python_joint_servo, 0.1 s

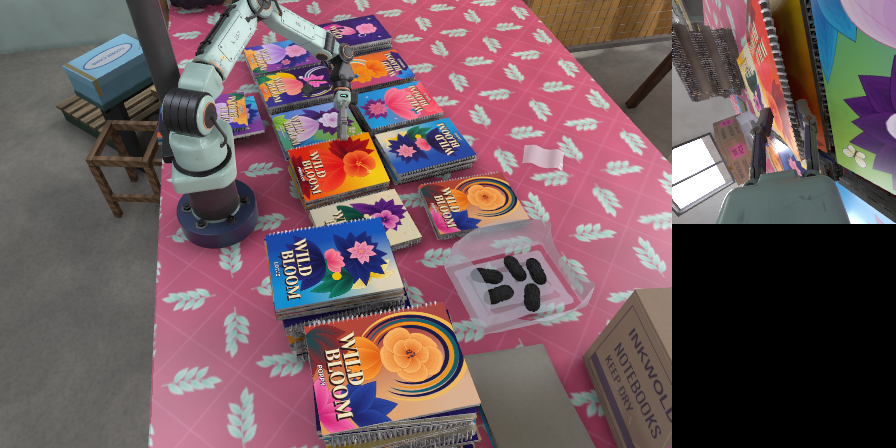R joints -63 73 -32 78 14 80 27, 305 144 65, -16 -82 -55, -7 57 -82, 29. Camera 127 -778 847, 11 64 -76, 98 -19 -2
arm.servo_j([-1.105, 1.268, -0.558, 1.365, 0.241, 1.401, 0.467])
arm.gripper.move(0.029)

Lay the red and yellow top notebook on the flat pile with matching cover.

arm.servo_j([-1.123, 1.284, -0.553, 1.286, 0.246, 1.479, 0.477])
arm.gripper.move(0.046)
